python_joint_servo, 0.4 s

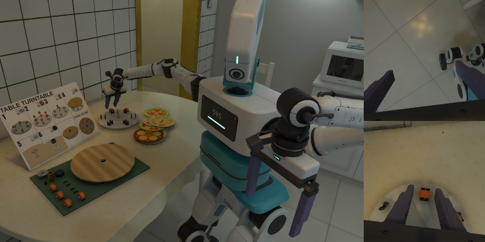R joints 80 97 -98 58 -101 55 50, 265 -876 71, 8 -47 -88, -99 -17 0, 44. L joints 24 127 2 118 134 -97 23, 270 385 342, 0 0 -100, 0 -100 0, 128. Torso joints 307. Base. Camera 711 696 820, -46 -76 -47, -87 50 5
right.servo_j([1.395, 1.688, -1.715, 1.015, -1.768, 0.951, 0.869])
right.gripper.move(0.044)
left.servo_j([0.420, 2.210, 0.035, 2.058, 2.333, -1.698, 0.410])
left.gripper.move(0.128)
torso.move(0.307)
base.move(0.000, 0.000, 0.000)

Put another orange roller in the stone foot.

right.servo_j([1.488, 1.814, -1.666, 1.406, -1.898, 1.072, 0.895])
left.servo_j([0.420, 2.209, 0.034, 2.059, 2.332, -1.696, 0.410])
